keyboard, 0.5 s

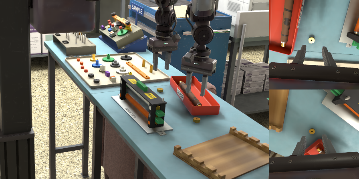R 249 578 1451, 1 100 0, -89 0 46, 42. L 144 591 1723, 0 100 0, -91 0 -41, 42. Base. Camera 706, 2 37 93, 100 -6 0

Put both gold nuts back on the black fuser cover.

R> d17 f77 w13 q5 L> d5 f67 w11
